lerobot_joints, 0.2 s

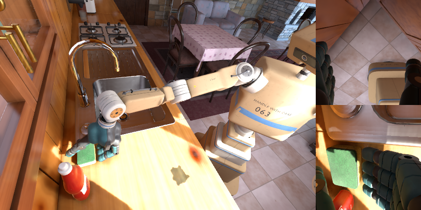R joints 60 56 38 32 -93 -161, 647 -687 195, 19 -18 -97, -69 68 -26, 83, tips 0 -111 172, 43 -2 174, 14 -2 174, -14 -2 174, -43 -2 174. L joints 50 14 65 16 -109 99, 652 242 22, 0 0 -100, 0 -100 0, 156, tips 0 97 180, 43 -93 183, 14 -93 183, -14 -93 183, -43 -93 183. Torso joints 376. Camera 842 -415 797, -67 -20 -71, -41 90 14
{"right_j1.pos": 60.3, "right_j2.pos": 56.4, "right_j3.pos": 38.0, "right_j4.pos": 32.1, "right_j5.pos": -93.2, "right_j6.pos": -161.5, "right_grip.pos": 53, "right_thumb_x.pos": 0.0, "right_thumb_y.pos": -110.7, "right_thumb_z.pos": 172.1, "right_index_x.pos": 42.7, "right_index_y.pos": -2.0, "right_index_z.pos": 174.3, "right_middle_x.pos": 14.2, "right_middle_y.pos": -2.0, "right_middle_z.pos": 174.3, "right_ring_x.pos": -14.2, "right_ring_y.pos": -2.0, "right_ring_z.pos": 174.3, "right_little_x.pos": -42.7, "right_little_y.pos": -2.0, "right_little_z.pos": 174.3, "left_j1.pos": 49.7, "left_j2.pos": 14.3, "left_j3.pos": 65.2, "left_j4.pos": 16.0, "left_j5.pos": -109.0, "left_j6.pos": 98.8, "left_grip.pos": 100, "left_thumb_x.pos": 0.0, "left_thumb_y.pos": 96.6, "left_thumb_z.pos": 180.2, "left_index_x.pos": 42.7, "left_index_y.pos": -93.4, "left_index_z.pos": 183.4, "left_middle_x.pos": 14.2, "left_middle_y.pos": -93.4, "left_middle_z.pos": 183.4, "left_ring_x.pos": -14.2, "left_ring_y.pos": -93.4, "left_ring_z.pos": 183.4, "left_little_x.pos": -42.7, "left_little_y.pos": -93.4, "left_little_z.pos": 183.4, "t1.pos": 376.1}

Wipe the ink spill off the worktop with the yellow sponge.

{"right_j1.pos": 59.4, "right_j2.pos": 55.9, "right_j3.pos": 37.6, "right_j4.pos": 32.2, "right_j5.pos": -91.6, "right_j6.pos": -161.4, "right_grip.pos": 53, "right_thumb_x.pos": 0.0, "right_thumb_y.pos": -110.9, "right_thumb_z.pos": 172.7, "right_index_x.pos": 42.7, "right_index_y.pos": -2.2, "right_index_z.pos": 174.1, "right_middle_x.pos": 14.2, "right_middle_y.pos": -2.2, "right_middle_z.pos": 174.1, "right_ring_x.pos": -14.2, "right_ring_y.pos": -2.2, "right_ring_z.pos": 174.1, "right_little_x.pos": -42.7, "right_little_y.pos": -2.2, "right_little_z.pos": 174.1, "left_j1.pos": 49.8, "left_j2.pos": 14.3, "left_j3.pos": 65.1, "left_j4.pos": 16.0, "left_j5.pos": -109.0, "left_j6.pos": 98.8, "left_grip.pos": 100, "left_thumb_x.pos": 0.0, "left_thumb_y.pos": 96.6, "left_thumb_z.pos": 180.2, "left_index_x.pos": 42.7, "left_index_y.pos": -93.4, "left_index_z.pos": 183.4, "left_middle_x.pos": 14.2, "left_middle_y.pos": -93.4, "left_middle_z.pos": 183.4, "left_ring_x.pos": -14.2, "left_ring_y.pos": -93.4, "left_ring_z.pos": 183.4, "left_little_x.pos": -42.7, "left_little_y.pos": -93.4, "left_little_z.pos": 183.4, "t1.pos": 376.1}
